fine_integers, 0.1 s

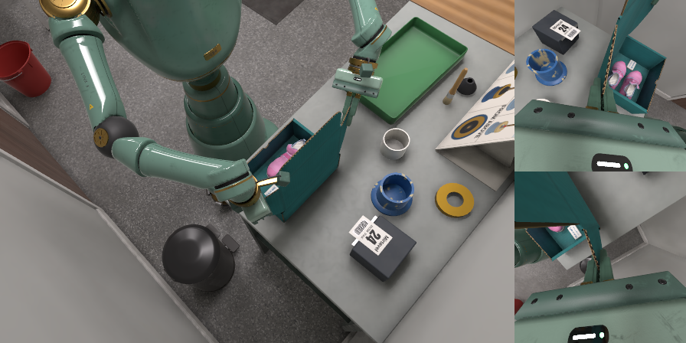R 591 -201 199, 7 16 -98, 96 -27 2, 2. L 564 110 189, 35 -68 -64, -90 -44 -2, 2. Base. Camera 860 -308 1053, -37 17 -91, 65 75 -13
59071,-20082,19877,-24245,-18406,-2362,203,56449,11010,18935,21239,-13375,10138,203,0,0,0

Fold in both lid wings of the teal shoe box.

57914,-19759,19818,-25839,-16203,-2759,0,55250,10343,18674,22674,-11693,10968,45,-22,4,2
